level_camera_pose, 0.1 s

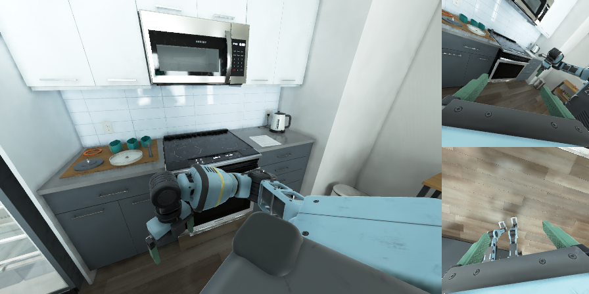R -142 455 296, 0 100 0, 64 0 77, 110. L -564 331 -63, 37 18 91, 90 -30 -31, 110. Base. Head -50 24. Camera 1470, 0 41 91, 100 0 0
R465614324500600500564500577110 L359583234537518591590470469110 B500500500 E500500

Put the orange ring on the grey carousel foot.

B487478499
